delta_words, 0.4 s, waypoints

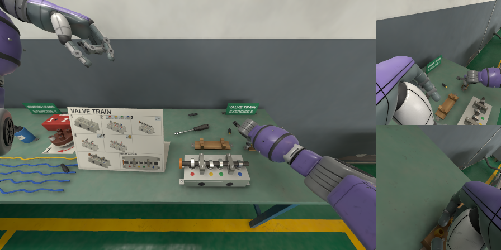R 362 567 442, 4 100 1, 93 -4 36, 10, tips 17 29 107, 18 65 108, 6 43 74, -10 40 66. L -224 87 345, 49 77 -40, -64 0 -77, 25, tips 15 -19 125, 15 -75 125, 6 -43 74, -10 -40 66. Base. Head 0 42. Camera 576, 0 67 74, 100 0 0

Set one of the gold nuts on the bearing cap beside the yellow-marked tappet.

R right 0 tipaway 0 close 8t500505500i501493500m500500500r500500500 L right 0 close 1t500500500i500500500m500500500r500500500 B500500500 E500500
